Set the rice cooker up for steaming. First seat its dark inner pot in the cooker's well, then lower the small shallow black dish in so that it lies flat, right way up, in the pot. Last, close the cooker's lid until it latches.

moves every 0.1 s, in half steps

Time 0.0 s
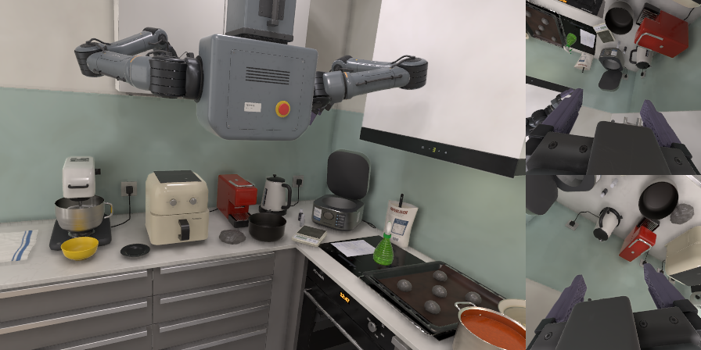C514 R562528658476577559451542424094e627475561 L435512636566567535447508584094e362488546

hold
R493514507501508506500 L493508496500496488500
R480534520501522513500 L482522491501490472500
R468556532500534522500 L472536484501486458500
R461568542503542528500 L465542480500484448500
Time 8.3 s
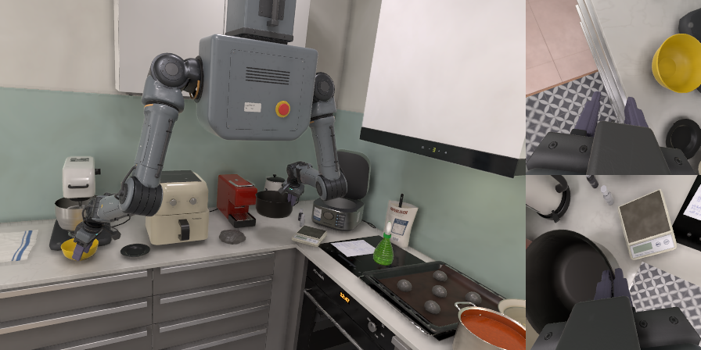C514 R549634661505589544584521450008e569578549 L346662540459590514510489599040e425576472

R519450496
R511472498
R503488502501502503500
hold
R497498501
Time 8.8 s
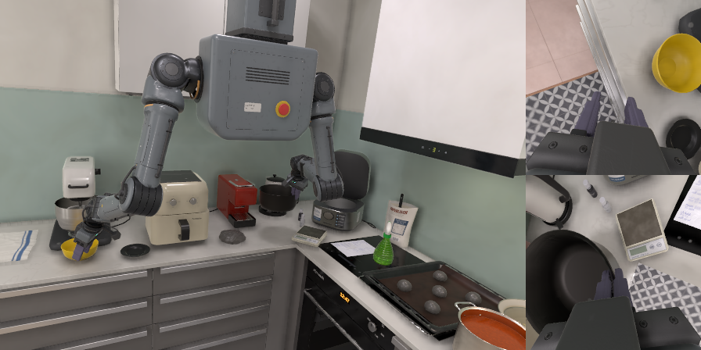C514 R552627660505589545583521448008e566579547 L346662540459590514510489599040e425576472

hold
R499498502503500502500
R499498502 B501497500
R498498499502500504500 B504488500
B507474500
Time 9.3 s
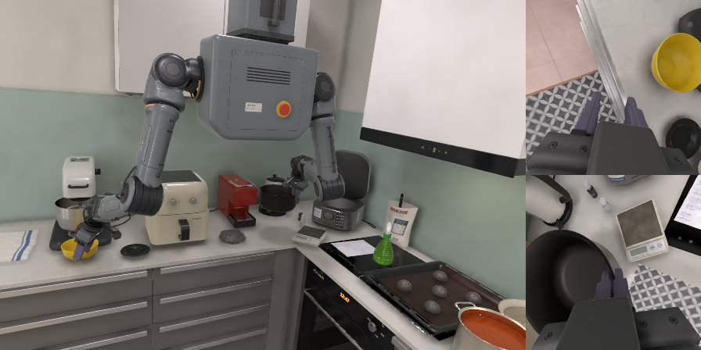C514 R553628660505589545583522448008e568579548 L346662540459590514510489599040e427576473

R503494507 B511461500
B514452500
B516446500
B517443500
B517443501
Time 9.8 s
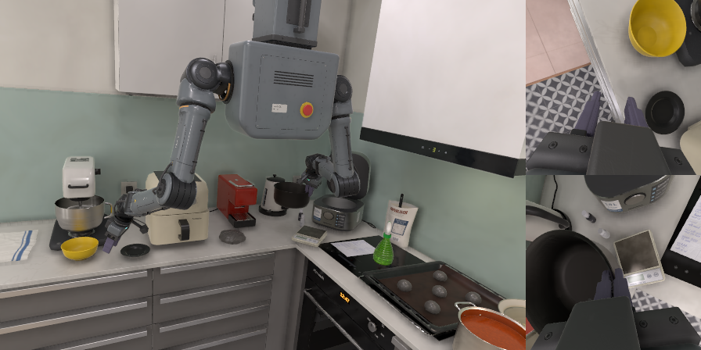C514 R574627680505589545582522448008e588579566 L368662560459590514510489599040e448576491

B516447501
B514454500
B511464500
B507476500
B503489500
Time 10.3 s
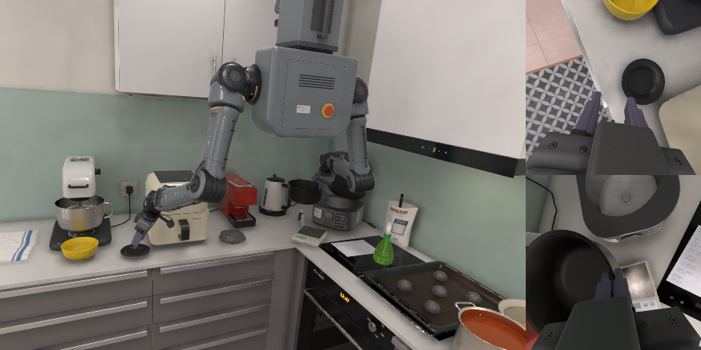C514 R592627696505589545583522448008e606579582 L386662576459590514510489599040e466576507

hold
hold
hold
hold
hold
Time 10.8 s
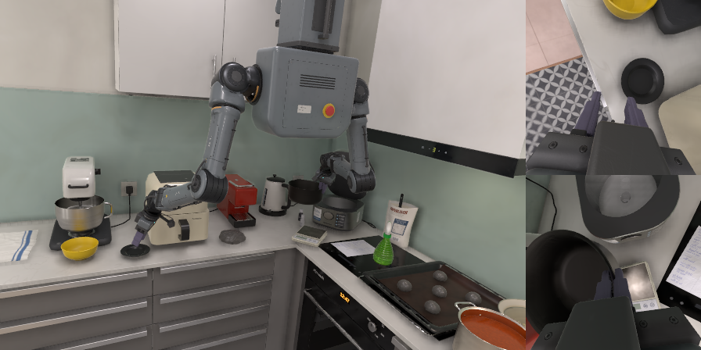C514 R592627696505589545583522448008e606579583 L386662576459590514510489599040e466576508

hold
R526498505504504500500
R555498511507510500500
R577498516511514498500
R584498521514516497500
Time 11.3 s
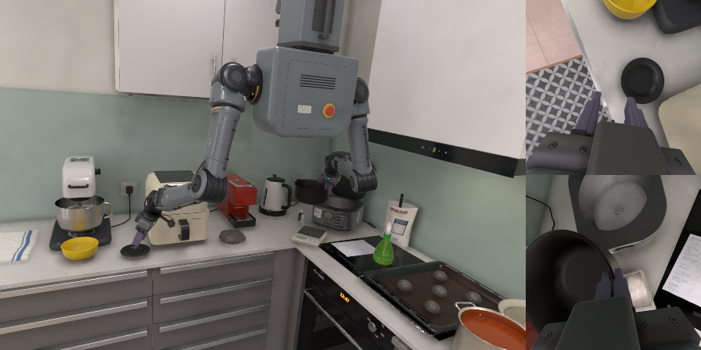C514 R602628698509587549579523444008e609578582 L386662576459590514510489599040e466576508

R591498520514518497500e532490502
R593498522513518499500e529490507
R593498529512518496500e524492515
R586500536514518497500e520494525
R576500548514518497500e517496537
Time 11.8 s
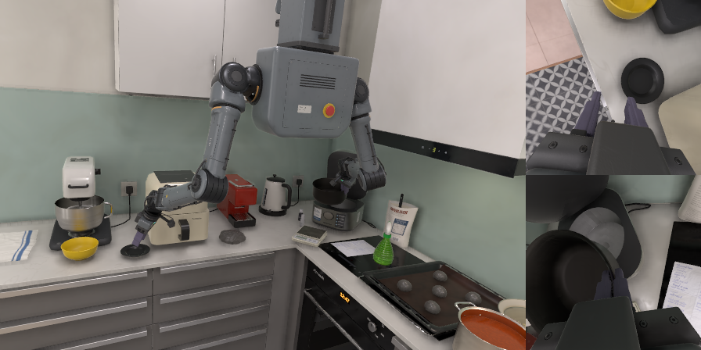C514 R628628706522580555570527433008e617575585 L386662576459590514510489599040e466576508

R565500554514516497500e511496545
R544500550511512498500e507498545
R527500539508508498500e503498535
R512498522e500500519
Re498500506
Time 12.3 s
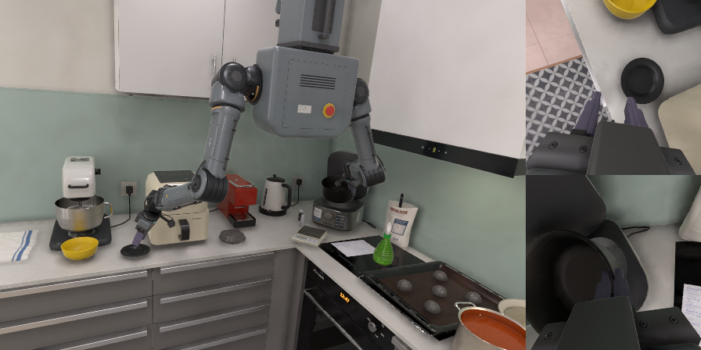C514 R639629717531576558563529428008e620574595 L386662576459590514510489599040e466576508

R500498500503500502500
hold
hold
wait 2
R496498502
hold
